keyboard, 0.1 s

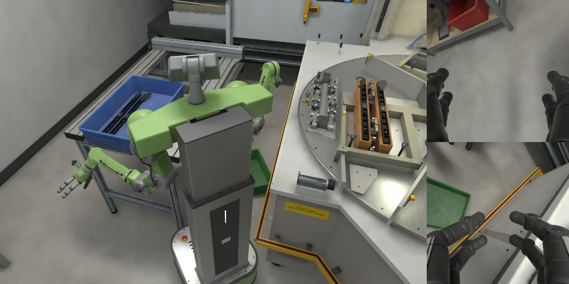R 315 975 1527, 18 79 58, 76 -49 43, 32, tips 18 -24 146, 18 24 146, -18 24 146, -18 -24 146. L -790 1194 958, -66 71 -25, 27 54 80, 126, tips 18 74 147, 18 -74 147, -18 -74 147, -18 74 147. Camera 1918, -3 68 73, 100 4 0

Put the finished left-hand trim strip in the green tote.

R> d9 r7 w4 e1 j1
